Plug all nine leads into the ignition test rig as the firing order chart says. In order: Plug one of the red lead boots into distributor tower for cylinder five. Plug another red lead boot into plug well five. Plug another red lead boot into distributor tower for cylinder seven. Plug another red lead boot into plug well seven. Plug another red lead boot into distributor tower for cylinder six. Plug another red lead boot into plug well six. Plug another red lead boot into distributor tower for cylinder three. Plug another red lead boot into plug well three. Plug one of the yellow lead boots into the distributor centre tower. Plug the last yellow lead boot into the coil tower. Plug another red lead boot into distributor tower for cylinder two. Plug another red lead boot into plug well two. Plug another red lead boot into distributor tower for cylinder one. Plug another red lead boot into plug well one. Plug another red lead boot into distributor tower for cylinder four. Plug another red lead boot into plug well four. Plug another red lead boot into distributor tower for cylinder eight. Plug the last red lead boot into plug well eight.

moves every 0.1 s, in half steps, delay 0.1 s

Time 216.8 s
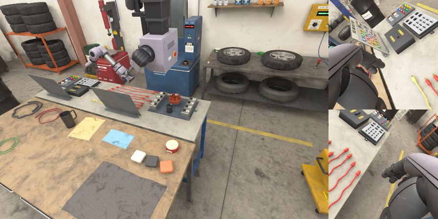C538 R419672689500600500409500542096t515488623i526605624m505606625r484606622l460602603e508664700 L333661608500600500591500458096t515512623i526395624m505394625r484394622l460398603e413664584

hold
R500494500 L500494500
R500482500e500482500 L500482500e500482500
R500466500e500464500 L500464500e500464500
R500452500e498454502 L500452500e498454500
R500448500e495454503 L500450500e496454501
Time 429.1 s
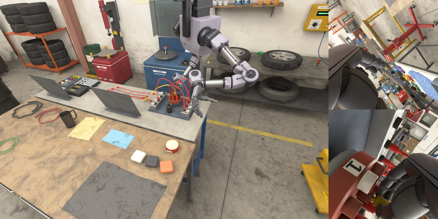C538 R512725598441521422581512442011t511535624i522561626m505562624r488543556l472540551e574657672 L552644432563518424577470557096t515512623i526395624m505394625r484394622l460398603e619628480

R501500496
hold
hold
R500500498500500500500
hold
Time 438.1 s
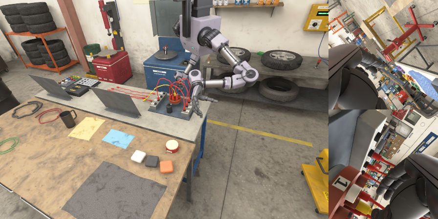C538 R519722614448519417585501447023t515527624i522565626m505565626r489540565l473537559e571651687 L552644432563518425577470557096t515512623i526395624m505394625r484394622l460398603e619628479

R481502596528474492500
R480502590528474490500m500501500
R477502585526474490500
R475500583528474492500
R475498583528474492500
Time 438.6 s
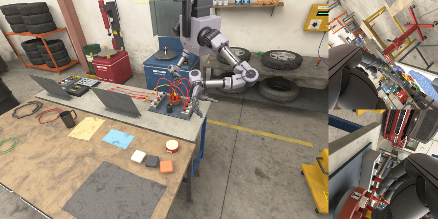C538 R516723638471543414595504470023t515527624i522565626m505566626r489540566l473538560e554641708 L551644432563518425577470557096t515512623i526395624m505394625r484394622l460398603e619628479

R479496586529474492500
R478496588528474492500
R478496590529474494500
R478494590529474494500
R480492590529474494500
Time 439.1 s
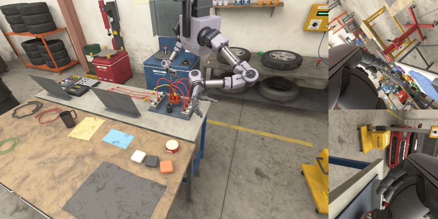C538 R511723662493565424600503494023t515527624i522565626m505566626r489540566l473538560e535630720 L551644432563518425577470557096t515512623i526395624m505394625r484394622l460398603e619628479

R480492590528476492500
R484494580525480494500
R486494563521484497500
R492496541514488498500
R495498519
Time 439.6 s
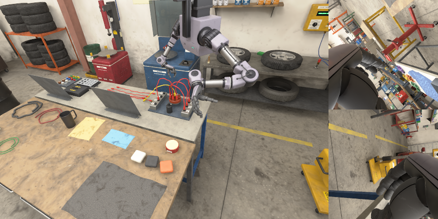C538 R507721682510580440599497512023t515527624i522565626m505566626r489540566l473538560e523622724 L552644432563518425577470557096t515512623i526395624m505394625r484394622l460398603e619628479

hold
hold
hold
B500499502
B500498508
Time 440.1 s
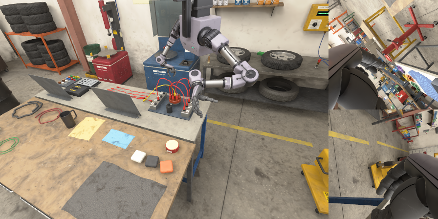C538 R507721684511580442599497514023t515527624i522565626m505566626r489540566l473538560e523622724 L552644432563518425576470557096t515512623i526395624m505394625r484394622l460398603e619628480

B499496518
B499494528
B499492538
B499490547
B499488554
